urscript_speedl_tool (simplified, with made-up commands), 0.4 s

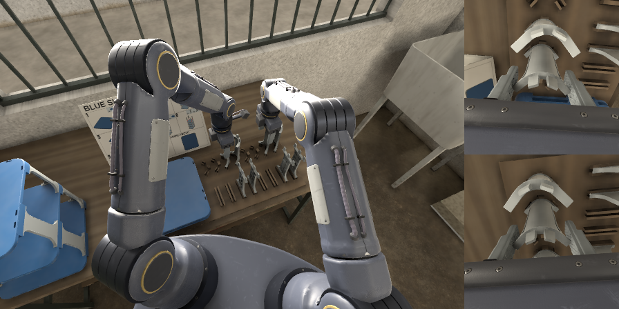R 133 708 555, 0 100 0, 37 0 -93, 67. L -34 707 489, 0 100 0, 36 0 -93, 67. Base. Camera 834, 0 84 54, 100 0 0

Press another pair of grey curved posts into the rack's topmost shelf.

right: speedl(in_tool([-0.002, 0.000, -0.203, 0.00, 0.00, 0.00]), a=5)
right: rq_move(122)
left: speedl(in_tool([0.002, 0.001, -0.205, 0.00, 0.00, 0.00]), a=5)
left: rq_move(123)
set_base([0.000, 0.000, 0.000])
